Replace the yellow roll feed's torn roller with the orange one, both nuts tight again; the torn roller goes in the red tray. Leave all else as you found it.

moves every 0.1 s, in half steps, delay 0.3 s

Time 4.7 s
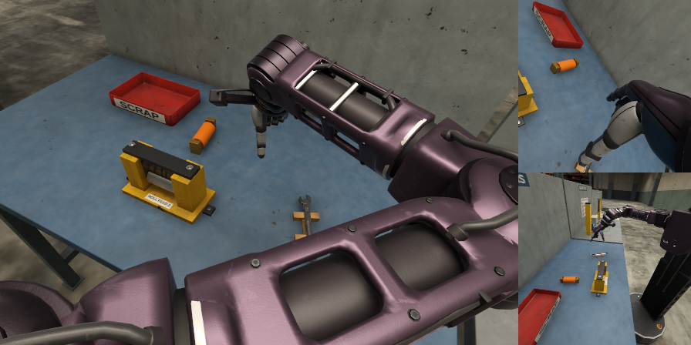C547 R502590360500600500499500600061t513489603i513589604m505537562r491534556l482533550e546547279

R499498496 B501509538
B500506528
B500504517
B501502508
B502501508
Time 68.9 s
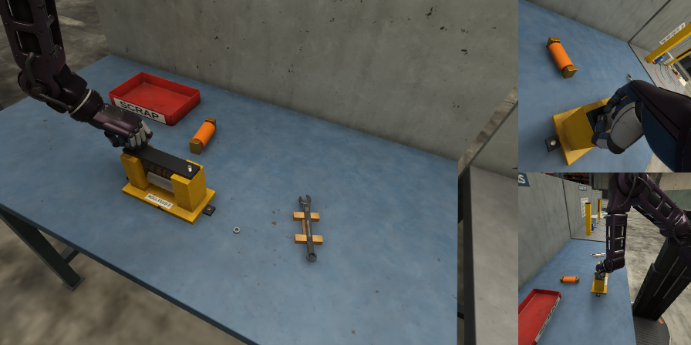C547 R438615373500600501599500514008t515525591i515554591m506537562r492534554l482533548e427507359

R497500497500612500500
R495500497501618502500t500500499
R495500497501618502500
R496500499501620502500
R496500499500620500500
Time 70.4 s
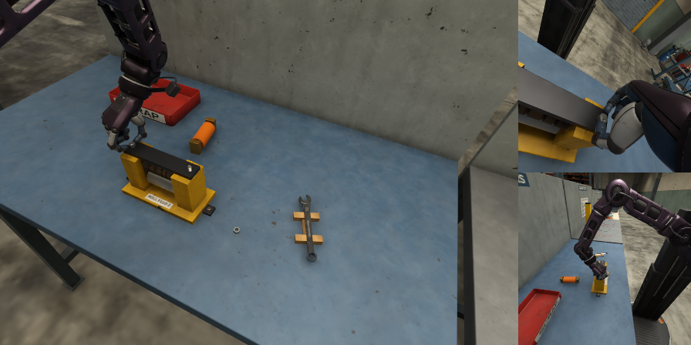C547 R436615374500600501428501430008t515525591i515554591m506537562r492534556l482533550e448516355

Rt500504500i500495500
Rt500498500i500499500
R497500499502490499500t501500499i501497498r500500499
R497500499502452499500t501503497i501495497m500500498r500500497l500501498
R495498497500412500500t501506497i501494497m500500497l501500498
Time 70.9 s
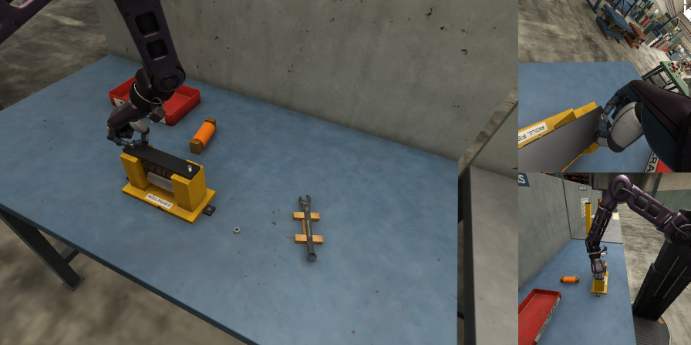C547 R437615374500600500400500496003t514528591i515551592m506537562r492534556l482533550e454512349

R495500497497386499500t500505498l501500498
R496500495499380498500t500506498i501494498m500500497r500500498l501500498
R498500494499380498500r500500498
R498500494500382500500i501494497m500500497r500500498l500500498
R499500496499382498500r500500498l500500498
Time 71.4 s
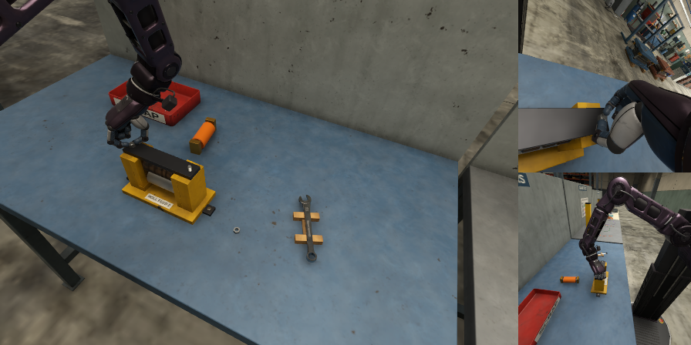C547 R437615374500600501414500450003t515527590i515549591m506537559r492534553l483533548e450515353

R499500496499380498500e464502518
R501500496499380498500m500500498r500500498l500501498
R501500496499380498500
R501500496500382500500
R501500496500380500500t501507497m500501498r499501499l500501499
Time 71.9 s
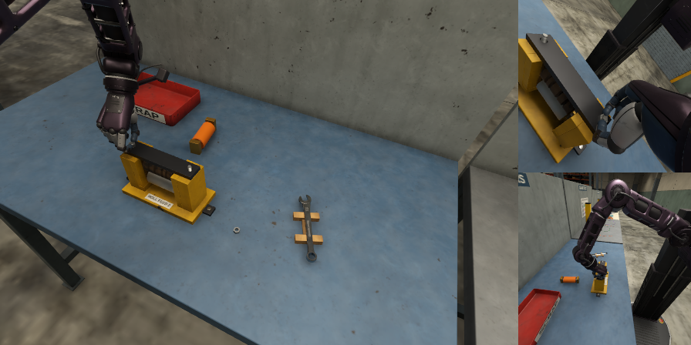C547 R437615373500600501497501400003t515527590i515549591m506537556r492534550l482533545e443518359

R501500497499380498500
R503500497499380498500
R504500499499382498500
R504500499500390500500t500505498i501496498r500501499
R501500497500428500500t500502499i500498499r500501500e476484498
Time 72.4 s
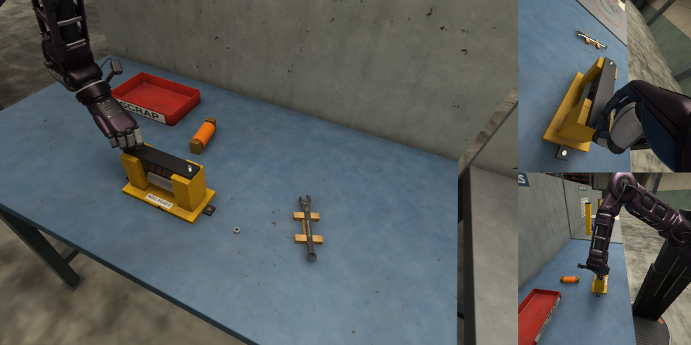C547 R437615373500600501584500445003t515527590i515549591m506538553r492534548l482535543e433512360

R499500498500480500500t500499500i500501500r500499500
R499498498500542500500t500497500i500503500r500499500
R499500498500588500500
R497500497501614502500
R495500497501618502500
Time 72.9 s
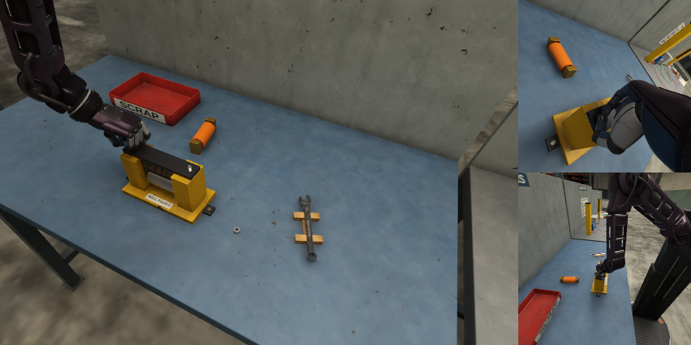C547 R438615373500600501599500513004t515527590i515549591m506538553r491535548l482535543e426507359

R495500497501620502500
R496500499500618500500i500501500m500500501r500500501l500500501
R496500499501618502500t500501500m500499505r500500503l500499503
R496498499501620502500i499501500r500499503
R496498499501618502500i499501500m500500505r500500505l500499504
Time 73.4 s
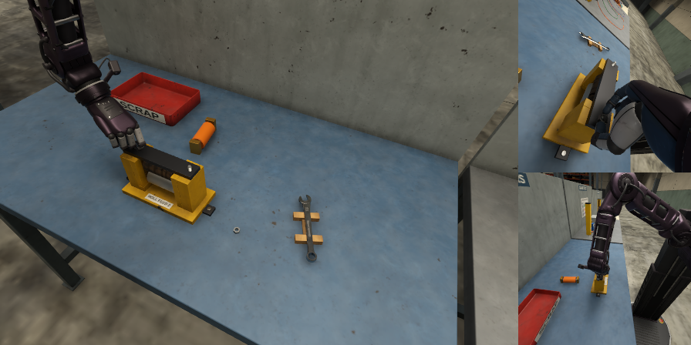C547 R437615373500600501573500432008t515524590i515552591m506538553r492534548l482535543e434513360

R498500501499618503500m499500505r500500504
R498500501499618503500
R499500503501618502500r500500502l500500501
R499498503500618500500l500500501
R498498501500618500500m500500501r500500501
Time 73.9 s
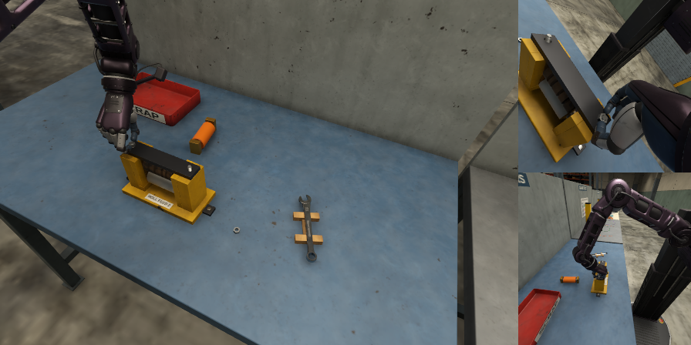C547 R437615373500600501481501402008t515525590i515553591m506537559r492534553l482533547e443518358

R500498500501616502500t500500501r500500501l501500501
R500498500503610501500t500504500i501495500l501499501
R502500499500574500500t500504500
R499500498500530500500
Ri499500500
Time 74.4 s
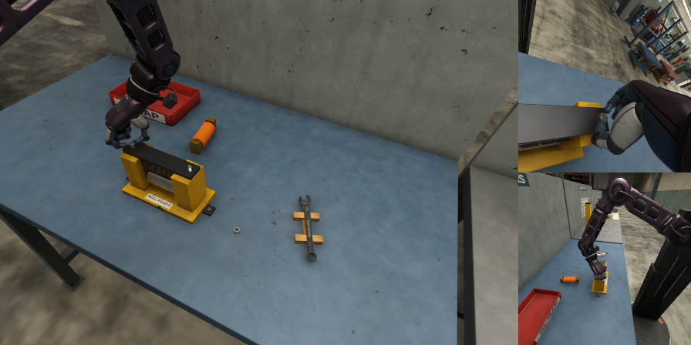C547 R437615374500600500407500463007t515525590i515554591m505536562r492534555l482533549e451515352

Rt500499500i500498499
Rt500502499i501495498m500500499r500500498l500501499
Rt500504497i501493496m500500497l500500498
Rr500500497l501500498
R497498499500474500500t500506498i501493497m500500497l501500498
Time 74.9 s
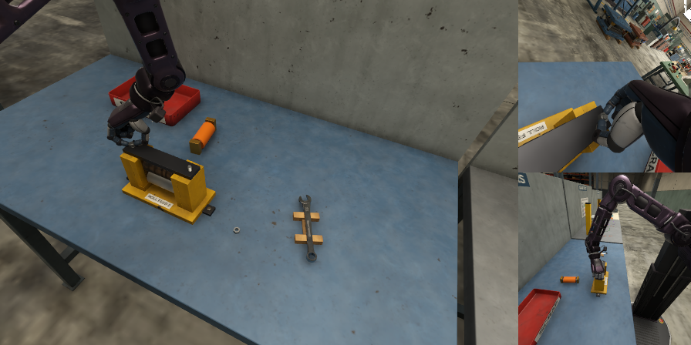C547 R437616374500600501400500495003t515527590i515551592m505536562r492534555l482533549e454513349

R495498497500432500500m500500497r500500498l501500498
R495498497500398500500r500500498l500500498
R494500496499382498500t500506497m500500497r500500498l500500498
R496500495499380498500
R498500494499378498500m500500498r500500498l500500498
R499500496499380498500e464512525
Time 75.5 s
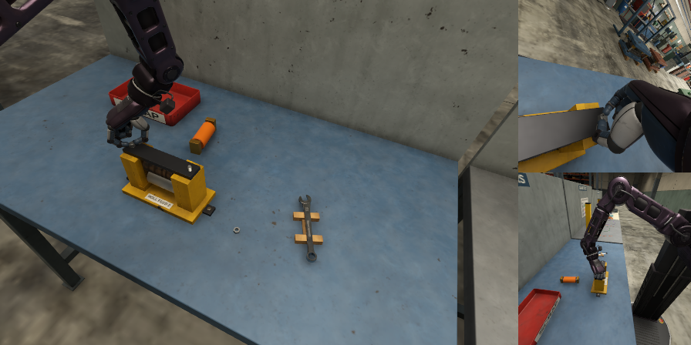C547 R437615374500600501409500458003t515528590i515549592m505537557r492533552l483533546e451515353

R499500496499380498500m500501498r500501498l500501499
R499500496499380498500
R501500496500382500500
R501500496500382500500
R501500497500382500500t501507497r500501499l500501499
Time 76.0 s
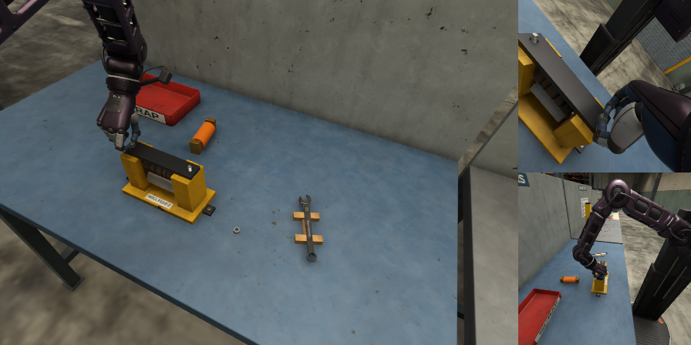C547 R437615373500600501488501401003t514527590i515549592m505537554r492533549l482533544e443518359

R501500497499380498500
R504498499499380498500
R504498499499382498500e451466498
R503498501500382500500t501506497r499501499
R502498499500406500500t501503499i501497499r500501500
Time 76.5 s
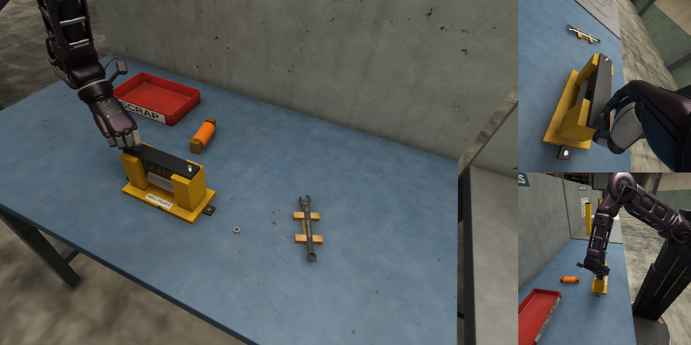C547 R437616373500600501578500437003t515527590i515549592m505538553r492535548l482535543e434513360

R499500498500450500500t500501500i500500501r500499500
R500500500500512500500t500498500i500502500r500499500
R500500500500568500500t499497500i499503500
R497500499503604501500
R495500497501618502500
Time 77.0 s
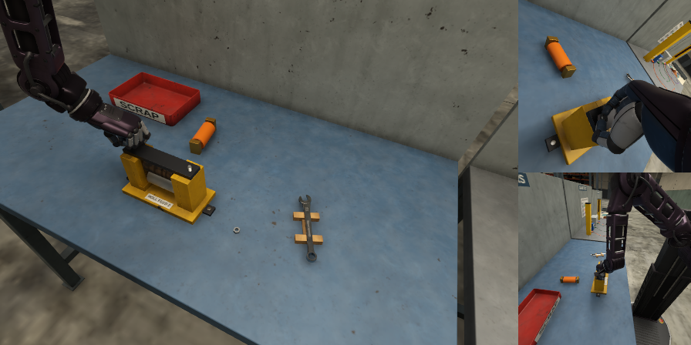C547 R438615373500600500599500514004t515527590i515549592m505538553r492535547l482535543e425507359

R495500497501622502500
R495500497499622503500
R496500499501620502500t500501500i500502499m500500502r500500501l500500501
R494498500500618500500m500500505r500501504l500499503
R496498499500620500500r500500504
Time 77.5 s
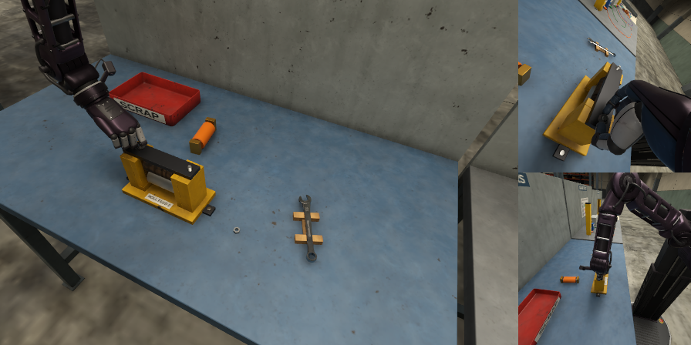C547 R437615373500600501580500440008t514524590i515552592m505538553r492535547l482535543e432512360

R496500499501618502500m500500505l500498504
R498500501501620502500m500500504r500500502l500500503
R499500503501618502500m500499504r500500502
R499500503501618502500l501500501
R499498503501618502500r500500502l500500501
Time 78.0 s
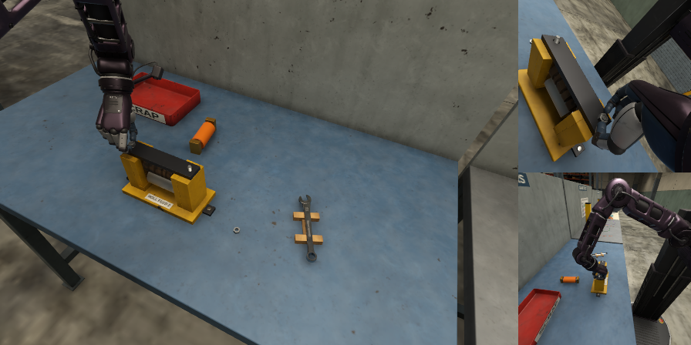C547 R437615373501600501491501400008t514525590i515554591m505537558r492535551l482534546e442518359

R500498500501618502500l500500501
R500498500501620502500l500500501
R500500500500594500500t500504500i500496500r500499502l501499501
R499498498500550500500
Ri500496500
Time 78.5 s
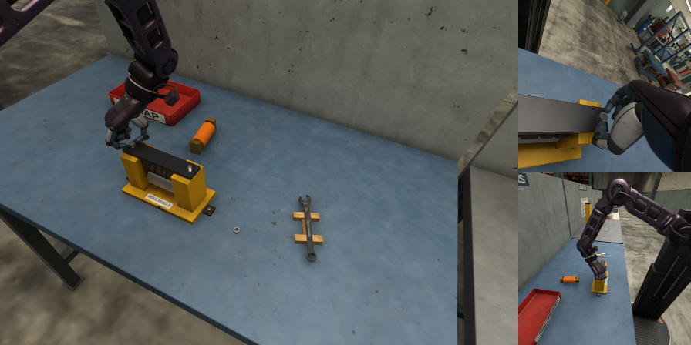C547 R437615374500600500411500455008t514525590i515554591m505536562r492535554l482534549e450515353

R496498501502498499500t500498500i500495500
R496500499502472499500t500499499i500499499
R495500497500430500500t501502498i501497498m500500499r500500498l500500499
R497500497500396500500t501505498i501495497m500500497l500500498
R497500497499382498500t501506498r500500497
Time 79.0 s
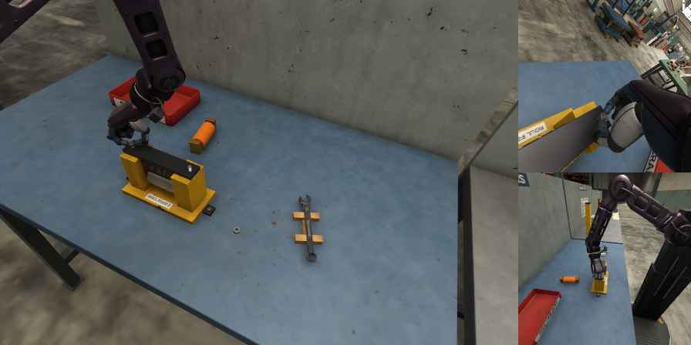C547 R437615374500600500400500496004t514527591i515551592m505536562r492534556l482533550e454512349

R497500497499380498500t500506498i501494498m500500497l501500498
R498500494499380498500m500500497r500500498l501501498e464520531
R499500496499382498500t500506498r500500498
R501500496499380498500i501494497m500500497r500500498l500500498
R501500496499382498500r500500498l500500498
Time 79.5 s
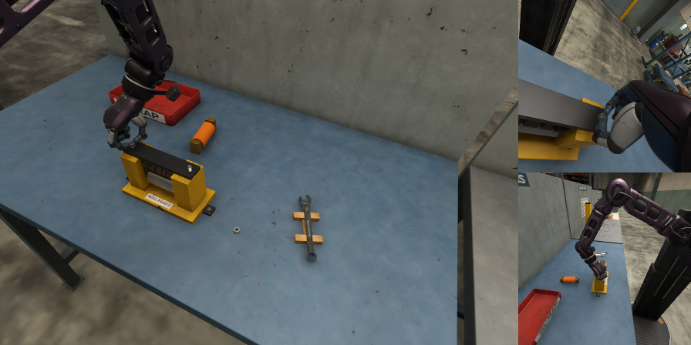C547 R437615374500600501433501426003t515527590i515549591m505536559r492534553l482533548e448517356

R501500496499380498500
R501500497499382498500m500501498r500500498l500500498
R501500497500380500500
R503500497500380500500e452468501
R504498499500380500500m500501499r500501499l500501499
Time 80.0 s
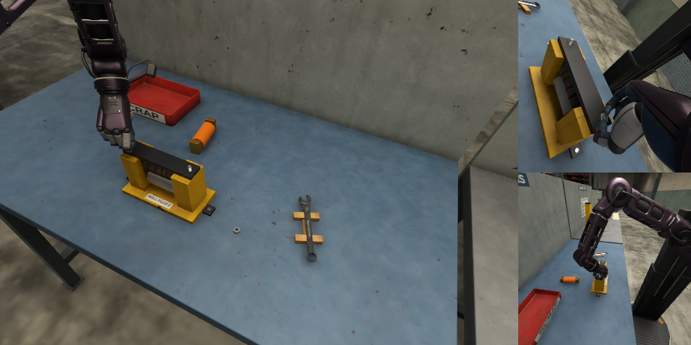C547 R437615373500600501527500404003t514527590i515549591m505536555r492534550l482533545e439517360

R502498499499380498500
R503498501499382498500
R502498499500408500500t501503499i501497499
R499500498500452500500t500500499i500499500r500499500l500499500
R500500500503512501500t500498500i500502500
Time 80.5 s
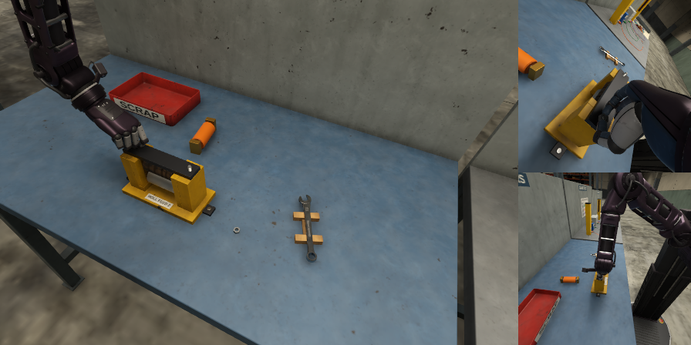C547 R437615373500600500596500473003t514527590i515549591m505538553r492534548l482534543e428509360

R500500500502568499500t499497500i499503500m500499500
R497500499500604500500
R495500497501618502500
R495500497501622502500
R495500497501622502500
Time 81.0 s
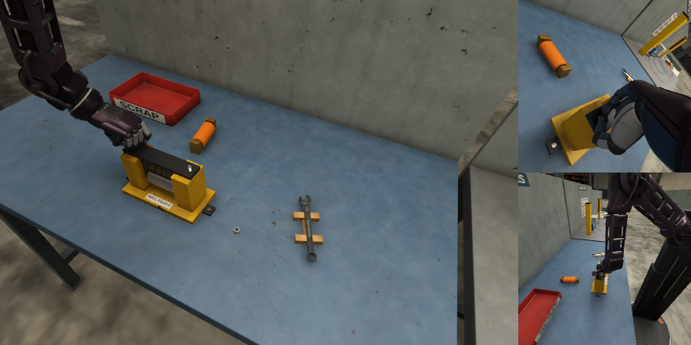C547 R438615373501600501600500496007t514525590i515550591m505538553r492533548l482533543e425508360

R496500499499620503500t501501500i500501500m500500504r500500503l500500502
R494500500501618502500m500499506l501499503
R496498499501618502500i500501500m500499507r499501505l500500505
R496498501501618502500i500501500m500500505r499500504
R498500501501618502500m500500503r500500503l500500502
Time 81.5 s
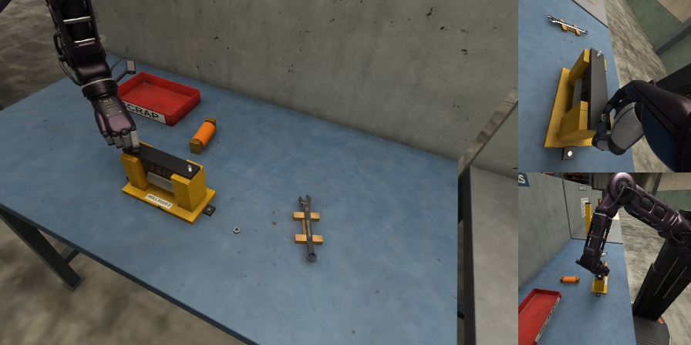C547 R437616373500600501549501413008t514524590i515552591m505537554r492533549l482533543e436515360

R498500501501618502500m500500502r500500502l500500501
R498500501501618502500l500500501
R499498503501618502500r500500501
R499498503501618502500l501500501
R501498502501618502500l501500501
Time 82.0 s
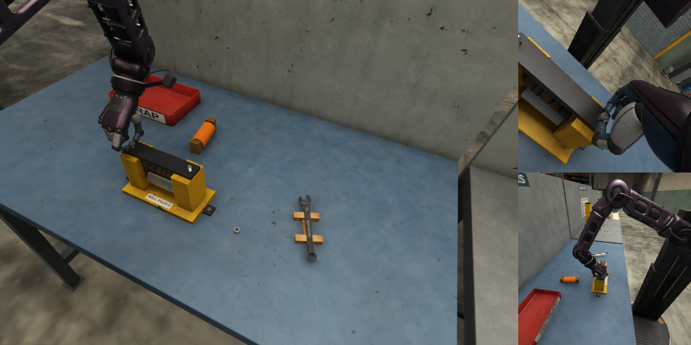C547 R437616374500600501453501412008t514525590i515554591m505536561r492533554l482533548e445518357

R502500499500594500500t500505500i500495500
R499498498500550500500
R497498499
Rt500498500i500499500
Rt500500499i500497499
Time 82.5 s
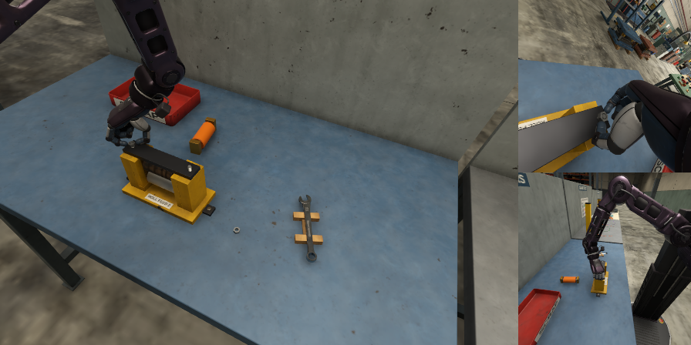C547 R437616374500600501401500488006t514526590i515553591m505536562r492533555l482533550e453513350

R497500499500500500500t501503497i501495497m500500498r500500498l500500498
Rt501505497i502493496m500500497
R497500499500492500500i501494497r500500497
R497498497500454500500t500506498i501493497m500500497l501500498
R494498496500414500500m500500497r500500498
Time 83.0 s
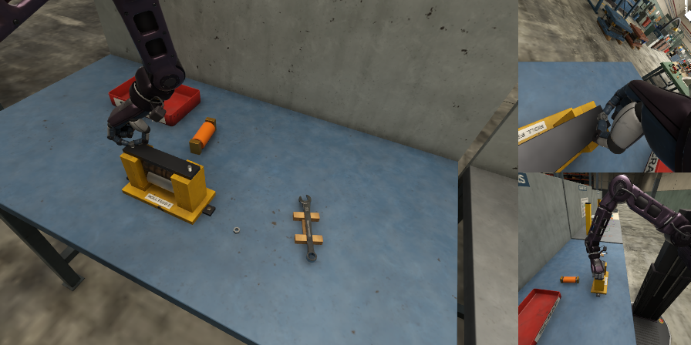C547 R437616374500600501400500494003t515528590i515550591m505536561r492533554l482533549e454513349

R496498495499388498500r500500498l501500498
R496498495499382498500m500500497r500500498l500500498e461522536
R498500494499380498500r500500498
R498500494500380500500
R501498496500380500500m500501498r500501498l500501498
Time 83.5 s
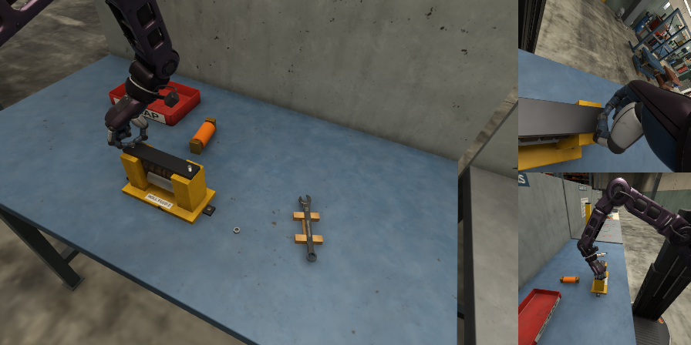C547 R437615374500600501420501440002t514528590i515549591m505536556r492533551l483533546e450515354

R501498496499382498500
R501498496499380498500
R501500497501382497500
R503500497501382497500m500501499r499501499l500501499
R503498497501382497500
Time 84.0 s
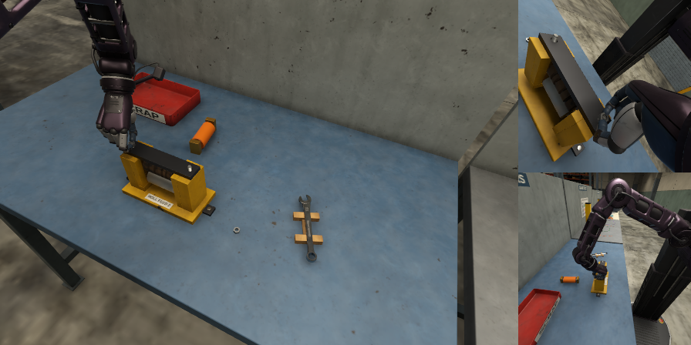C547 R437615373500600500508500400002t514528590i515549591m505537553r492534548l482534543e441518359

R504498499499380498500e449466500
R504498501500380500500
R504498501500380500500t502506498i501494498r500501499
R503498501500388500500t502505498i501496498
R500500500499428498500t500502499i500499499r500501500
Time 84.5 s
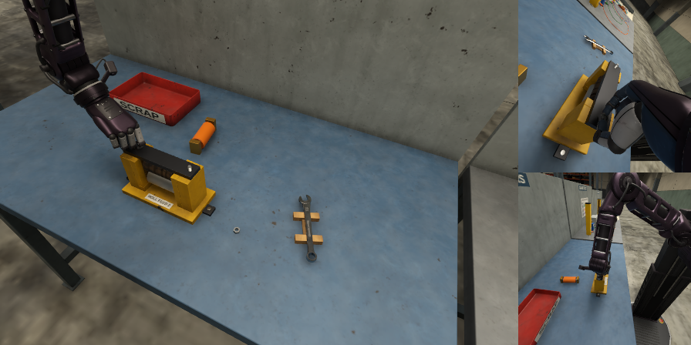C547 R437616373501600501589500454003t514528590i515549591m505538552r491535547l482535543e431512361

R500500500500478500500t499499500i500501500r500499501
R501500502502542499500t499497500i499503500
R498500501502590499500
R495500497501614502500i500502500
R494500496499620503500
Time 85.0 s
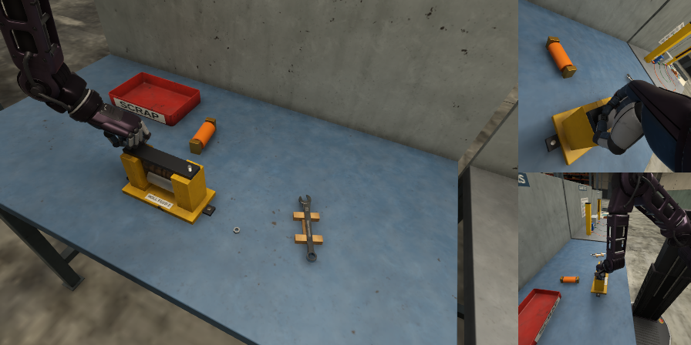C547 R438615373500600501599500510005t514526590i515549591m505538552r491535547l482535542e423507360

R495500497499622503500
R495500497501622502500i500501500m500500501l500500501
R496500499501622502500t501501500i500502500m500499504r500500502l500498502
R496500499501620502500m500498506r500499505l500499504
R496500501501618502500m500498506l500499503
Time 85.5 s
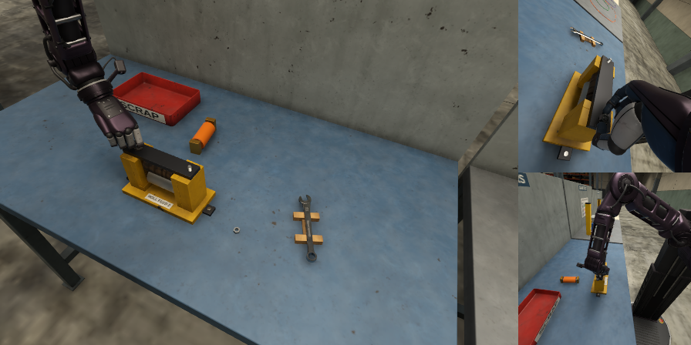C547 R437615373501600501566500425008t513524590i515552592m505538552r492535548l482535543e432513361

R496500501501618502500m500500505l501499505
R498498501501618502500m500500504r500500502
R498498501501620502500r500500502
R498498501501618502500m500500502l500500501
R498500501501618502500r500500502
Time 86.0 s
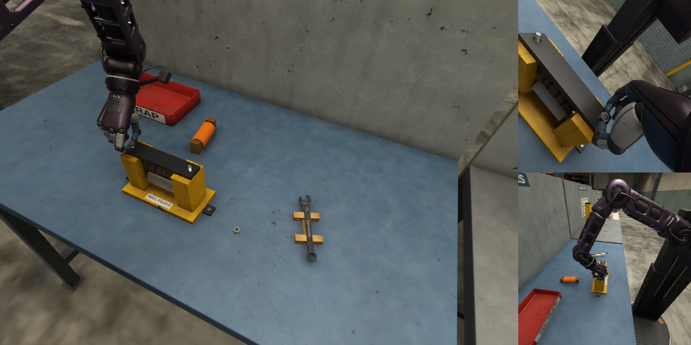C547 R437616374500600501470501405007t514525590i515554592m505536560r492534553l482533548e442518359

R501500502501618502500
R503498501500612500500t500504500i500495500
R502498499500574500500e516484480
Ri500495500
Rt500498500i500499499
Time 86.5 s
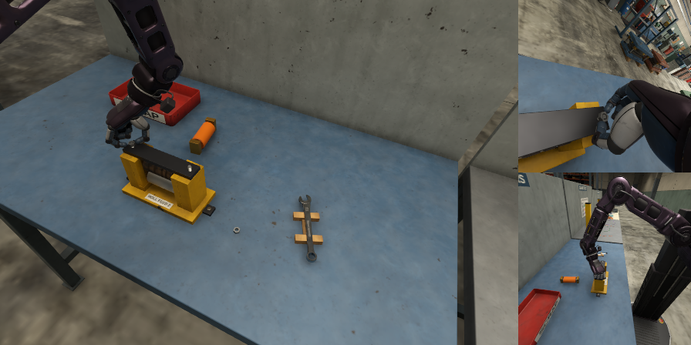C547 R437616374500600501403500475007t514525590i515554592m505536562r492533555l482532550e451514353

R496500499500490500500t501500499i501497498m500500499r500500499
R495500497500452500500t501503498i501495497m500500498r500500498l500501498
R495498497500410500500t501505498i501493497m500500497r500500497l501500498
R497500497500384500500m500500497l501500498
R497500497499380498500t500506498m500500497r500500498l501500498
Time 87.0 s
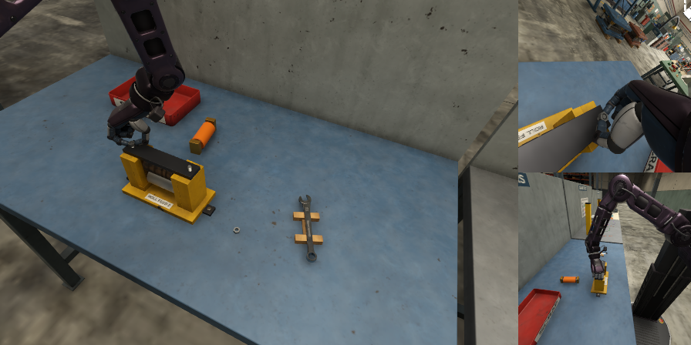C547 R437615374500600500400500493004t515527590i515550591m505536562r492533555l482532550e453512350

R498500494499380498500i501494497m500500497r500500498
R501498496499380498500r500500498l500500498
R501498496499380498500m500500497r500500498l500500498
R501498496499382498500r500500498
R501498496499382498500
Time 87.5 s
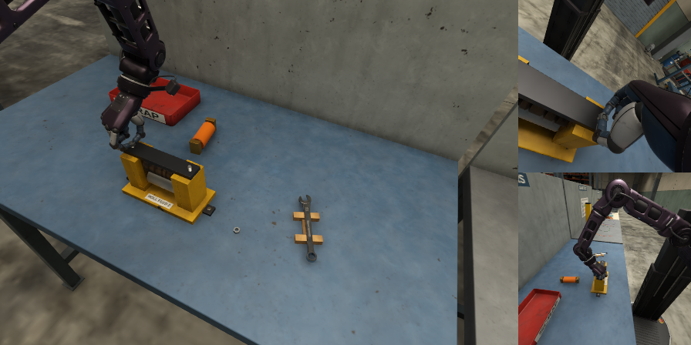C547 R436615374500600501449501414002t515528590i515549591m505536557r492533552l483533546e446517357

R503500497499380498500m500501498r500501498l500501499e457484510
R503498497500380500500
R503498497500382500500
R504498499502382499500
R504498501501382497500t501506497r500501499l500501499
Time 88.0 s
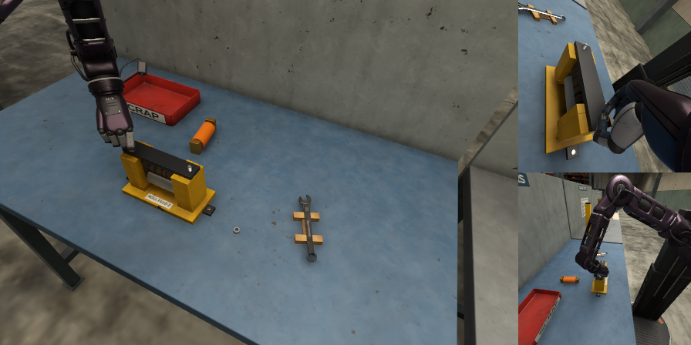C547 R437616373500600500547500412002t514528590i515549591m505537554r492534549l482534544e437516360

R504498501501380497500
R503498501499388498500t501505498i501496498
R502498499498428501500t500502500i500499500l500499500
R500498500500478500500t500499500i500501500r500499501l500499501
R500500500502542499500t500497500i500503500
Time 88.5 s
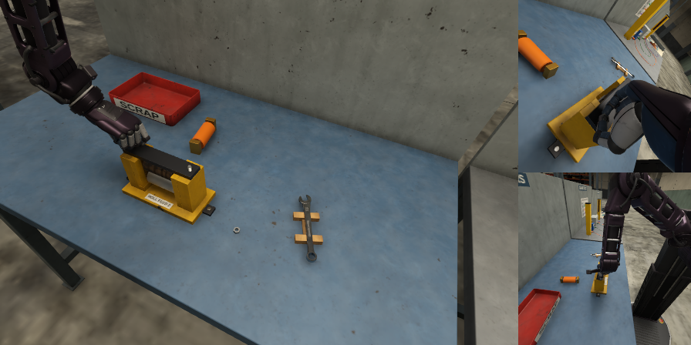C547 R438615373501600501600499492003t514527590i515548591m505537553r492535548l482535543e425508360

R500500500502588499500
R495500497501614502500
R495500497501620502500
R495500497499622503500
R495500497499620503500t500501500i499501500m500499503r500500502l500500501
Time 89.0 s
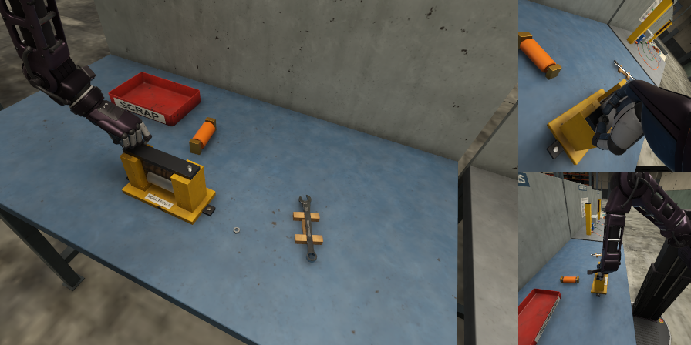C547 R438615373501600501597499478008t514524590i515551591m505537553r492534549l482534544e424508360

R493500498501620502500i499502500m500500505r500500503l500500503
R496500499501620502500m500499506r500499503l500499502
R496500501501618502500m500500505r500499503l500500501
R498500501501618502500m500500504r500500502l500500501
R498498501500618500500t501500500r500501503l501499504
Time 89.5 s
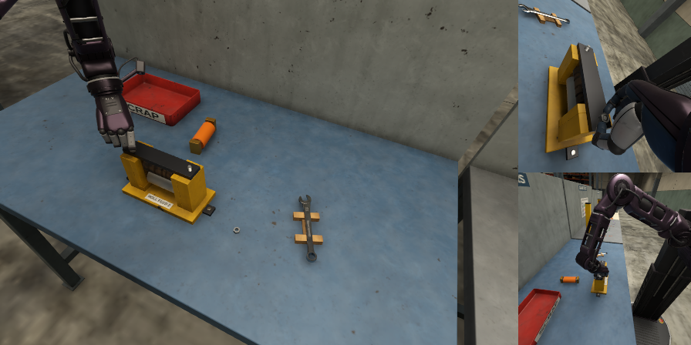C547 R437615373501600501531501405007t514525590i515553591m505537557r492534551l482534546e436515361

R498498501501618502500
R499498503501616502500m500500501
R499500503501618502500
R500500500501618502500e527478472
R500498500500610500500t500505500i501495500
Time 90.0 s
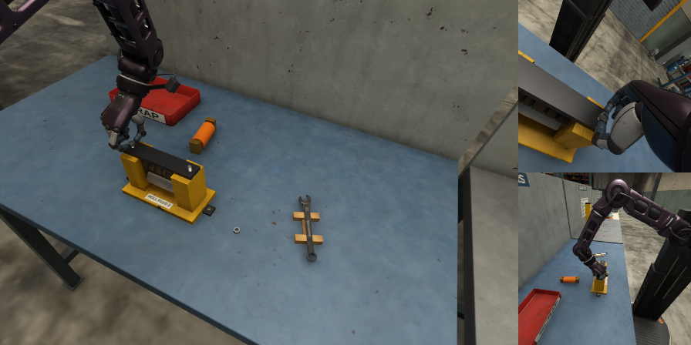C547 R437615374500600501436501423008t515525590i515554591m506537562r492534555l482532550e445517357

R500498500500572500500
hold
R497500499t500498500i500499500
Rt500500498i500497498m500500499l500501499
Rt501503497i501495497m500500497r500500498l500500498
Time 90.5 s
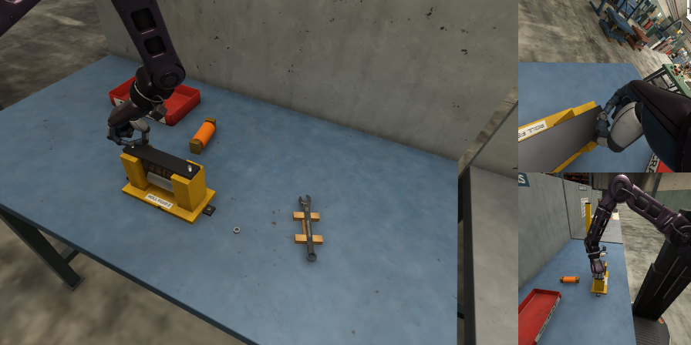C547 R437615374500600500400500494003t515528591i515551592m506536562r492534555l482532550e452512351

Rt501505498i501494497
Rm500500497r500500498l501500498
R497498499500476500500t500506499i501494498m500500497r500500498l501500498
R497498497500434500500r499500498
R496498495500398500500t500506498i501493497m500500497r499500498l500500498
R496500495499382498500r500500498l500500498
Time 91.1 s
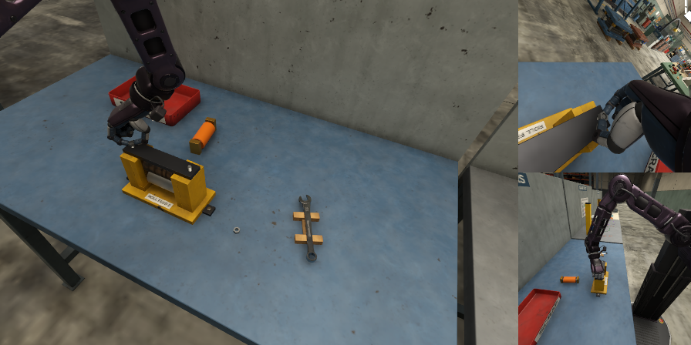C547 R437615374500600500400500493002t515528590i515549591m506537559r492534553l483533548e452512351

R496500495499380498500m500500497r500500498
R498500494499382498500
R500498494499382498500t501506497r500500498l500501498
R501498496499382498500m500501499r500501498
R501498496499382498500
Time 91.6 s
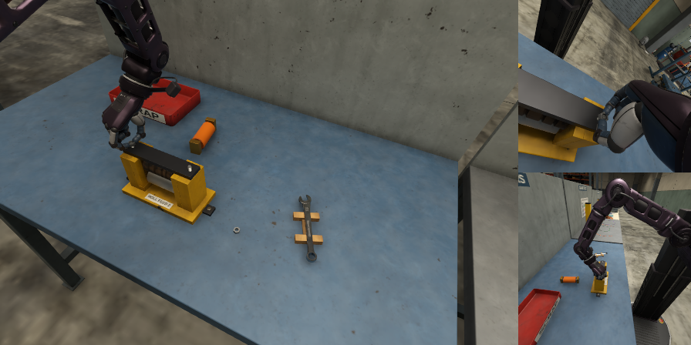C547 R436615374500600500442500419002t514528590i515549591m506537555r492534550l482533545e446516357

R503500495502382499500e458486512
R503498497502380499500
R503498497499382498500
R504498499499382498500r500501499l500501500
R504498501499382498500
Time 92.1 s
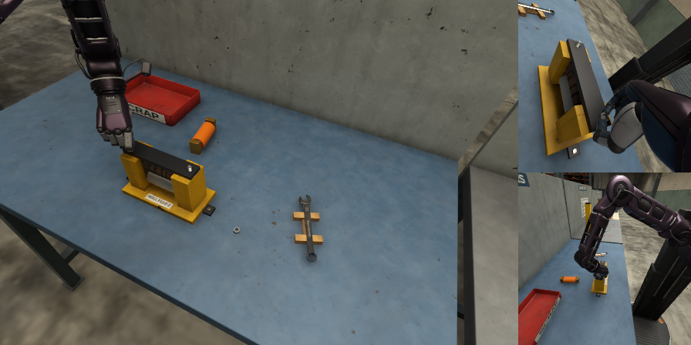C547 R437615373500600501538501407002t514528590i515549591m506538553r492535548l482534543e437516360

R504498501500382500500
R504498501500382500500
R502498499500406500500t501504499i501497499
R500500500500450500500t500501500i500501500
R500500500502512499500t500498500i500502500
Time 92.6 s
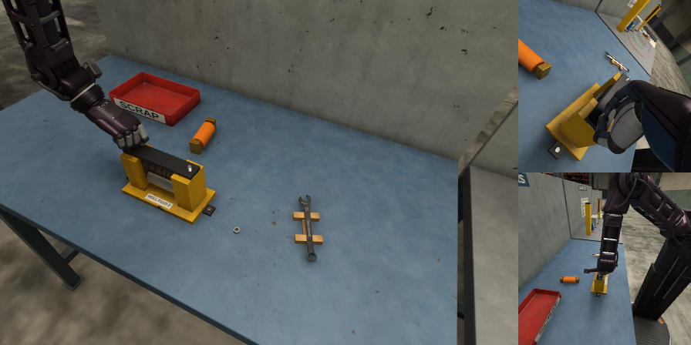C547 R437615373500600500598500483003t514528590i515548591m506538553r492536547l482535543e425509360

R500498500502568499500t500497500i500503500
R497500499502604499500i499502500
R496500499501618502500
R495500497499622503500
R495500497499622504500
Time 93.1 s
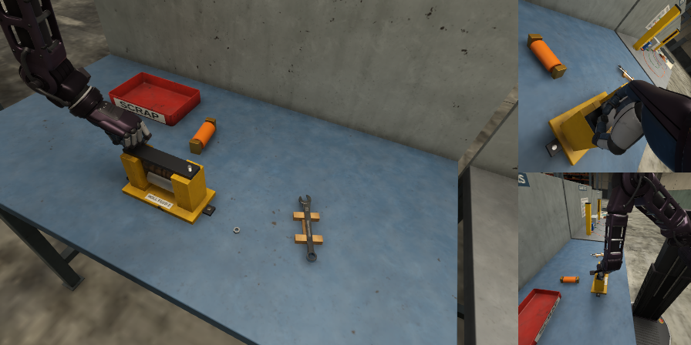C547 R438615373501600501599499487007t514525591i515551592m506538553r492536547l482535543e421507360

R495500497501620502500t500501500i500502500m500499504r500500503l500500501
R496500499501620502500m500500505r500499503l500498505
R496500499501618502500m500500505r500499506
R496500501501620502500m500500505l500499502
R498500501498620501500m500499504l500500501
